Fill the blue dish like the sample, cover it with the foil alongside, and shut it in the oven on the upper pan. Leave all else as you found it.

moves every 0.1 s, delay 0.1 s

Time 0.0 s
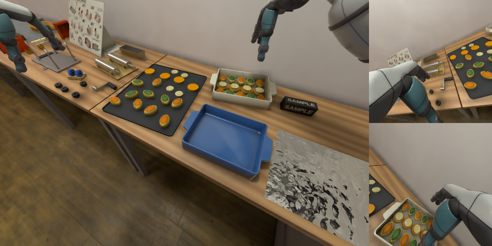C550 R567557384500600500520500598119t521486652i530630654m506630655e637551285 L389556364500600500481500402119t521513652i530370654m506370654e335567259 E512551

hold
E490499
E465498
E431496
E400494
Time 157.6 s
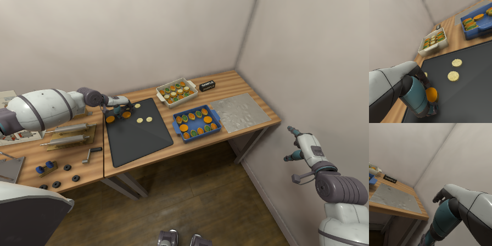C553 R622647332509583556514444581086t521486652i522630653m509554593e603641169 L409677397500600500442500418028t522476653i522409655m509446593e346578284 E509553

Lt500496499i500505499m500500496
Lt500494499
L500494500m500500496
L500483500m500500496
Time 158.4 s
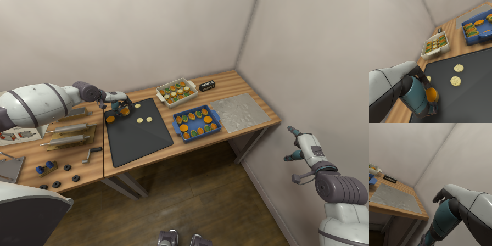C553 R622647332509583556514444581086t521486652i522630653m509554593e603641169 L410666397500600500443500418027t521475653i522411655m509446585e344573283 E509553

L545486491500488500500
L552495490500486500500
L553499490500486500500
L553500489500486500500
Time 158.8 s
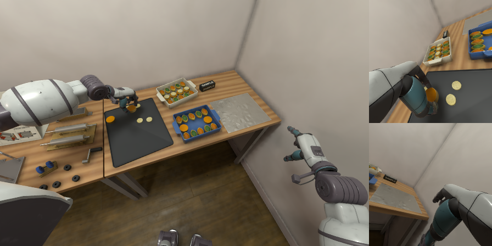C553 R621647332509583556514444581086t521486652i522630653m509554593e603641169 L429658393500600500459500409027t521475653i522411655m509446583e346578286 E509553

L553499489500485500500e521526519
L554500489500485500500e526528522
L554500490500485500500e530531523
L554501489500485500500e534534524
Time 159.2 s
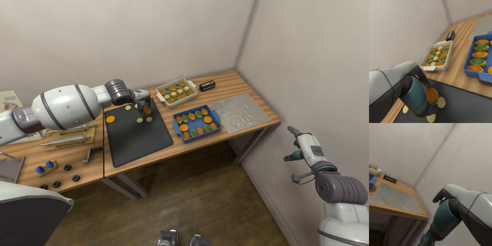C553 R622647332509583556514444581086t521486652i522630653m509554593e603641169 L449658390500600500477500403027t521475653i522411655m509446583e354586292 E509553

L554501489500486501500
L554500489500486501500
L554500489500486501500
L554501488499485500500e551530525
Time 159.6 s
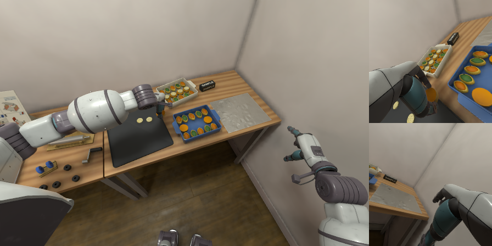C553 R622647332509583556514444581086t521486652i522630653m509554593e603641169 L471658385500600500498500400027t521475653i522411655m509446583e369600302 E509553

L554501488499485500500e555528525
L554500489500486501500e559526523
L553504489500486501500e560526519
L550508490500486501500e560524515
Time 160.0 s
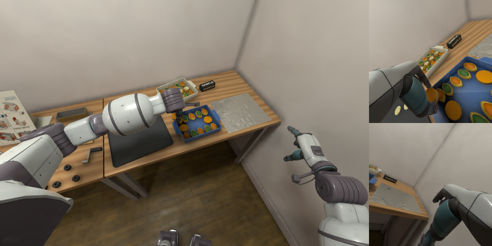C553 R622648332509583555514444582086t521486652i522630653m509554593e603641169 L494658381501600500520500402027t521475653i522411655m509446583e391613312 E509553

L542512491499488501500e552520510
L531511494499492501500
L518507497500495500500
hold
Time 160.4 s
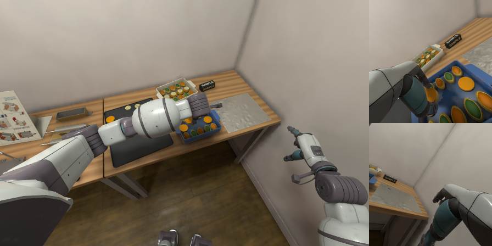C553 R621648332509583556514444581086t521486652i522630653m509554593e602641169 L511662377500600500536500407027t521475653i522411655m509446583e412621316 E509553

L501501499
hold
hold
L500511501t501496500i500505499
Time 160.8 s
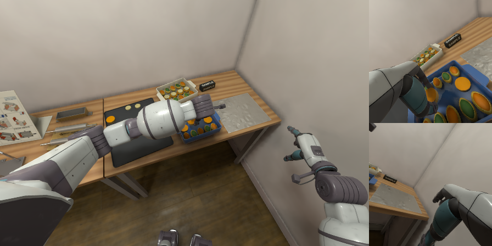C553 R622647332509583556514444581086t521486652i522630653m509554593e603641169 L513663377500600500538500408027t521475653i522411655m509446583e415622316 E509553

L499521501
L499525500
L500521501e500504496
L500519500e500503497
